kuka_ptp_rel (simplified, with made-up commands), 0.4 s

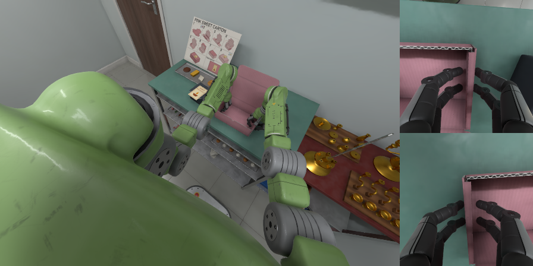R joints -26 42 24 28 142 112 79, 627 58 841, 5 0 -100, 0 100 0, 20, tips 19 -11 146, 18 26 145, -18 27 145, -18 -9 144. L joints 11 20 42 43 136 126 37, 614 298 845, 5 0 -100, -4 100 0, 18, tips 19 20 145, 18 -14 146, -18 -14 146, -18 19 146. Torso joints 680. Base. Camera 87 44 1510, 38 31 -87, 64 -77 0

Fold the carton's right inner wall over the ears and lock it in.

R: PTP_REL {A1 0.94, A2 -2.25, A3 9.34, A4 0.15, A5 -6.18, A6 11.03, A7 -7.34}
R: GRIP(37.6)
R: SET_thumb({thumb_x 0.0, thumb_y -0.8, thumb_z 1.3})
R: SET_index({index_x 0.0, index_y -3.5, index_z 1.1})
R: SET_middle({middle_x 0.0, middle_y -3.4, middle_z 0.7})
R: SET_ring({ring_x 0.0, ring_y 0.8, ring_z 1.8})
L: PTP_REL {A1 1.18, A2 1.03, A3 6.88, A4 -2.64, A5 -6.10, A6 9.28, A7 -7.29}
L: GRIP(30.2)
L: SET_thumb({thumb_x 0.0, thumb_y -2.8, thumb_z -0.3})
L: SET_middle({middle_x 0.0, middle_y -1.3, middle_z 0.0})
L: SET_ring({ring_x 0.0, ring_y -1.3, ring_z 0.0})
